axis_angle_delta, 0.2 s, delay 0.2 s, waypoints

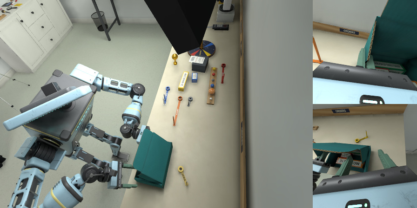R 548 -228 209, 73 25 -63, 34 -94 2, 76. L 593 22 115, 100 -3 -5, -3 -100 -2, 2. Base. Camera 829 -380 1082, -26 54 -80, 96 26 -14

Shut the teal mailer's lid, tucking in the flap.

right position: 0.9 -1.7 4.4; rotation: -0.16 0.30 0.94 23.0
left position: 0.1 0.1 -0.4; rotation: 0.35 0.89 0.29 1.1; gripper: 0.0
base: 0.0 0.0 0.0
